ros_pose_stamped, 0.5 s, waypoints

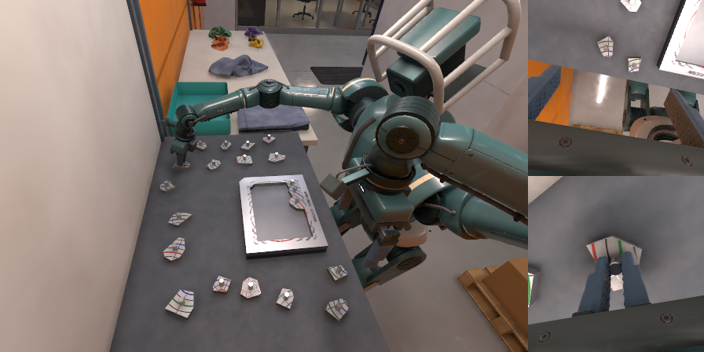R 678 -264 33, 23 -8 -97, -34 -94 -1, 14. L 285 304 324, 0 0 -100, 0 -100 0, 110. Base. Camera 502 551 693, -14 -72 -68, -99 13 6
right_pose: {position: {x: 0.6777, y: -0.2636, z: 0.0332}, orientation: {x: 0.977, y: -0.171, z: 0.123, w: 0.018}}
right_gripper: {position: 0.0136}
left_pose: {position: {x: 0.2850, y: 0.3036, z: 0.3245}, orientation: {x: 1.000, y: 0.000, z: 0.000, w: 0.000}}
left_gripper: {position: 0.1100}
base: {forward: 0.0000, left: 0.0000, turn_left: 0.000}

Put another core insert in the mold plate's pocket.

right_pose: {position: {x: 0.6775, y: -0.2637, z: 0.0492}, orientation: {x: 0.977, y: -0.171, z: 0.123, w: 0.018}}
right_gripper: {position: 0.0000}
